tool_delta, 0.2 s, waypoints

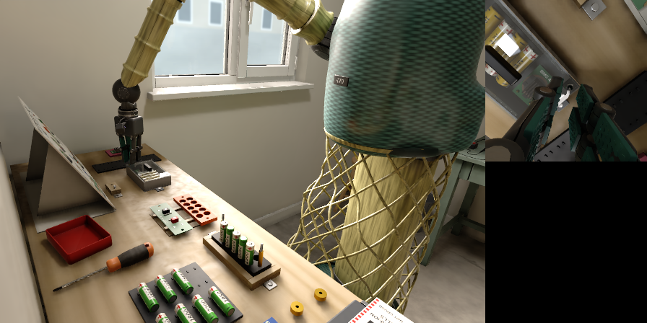R -371 418 1015, -1 100 0, -94 -1 34, 20. Base. Camera 484, 2 38 93, 100 -6 0

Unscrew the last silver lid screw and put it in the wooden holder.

R500500510500500498500 B500500499
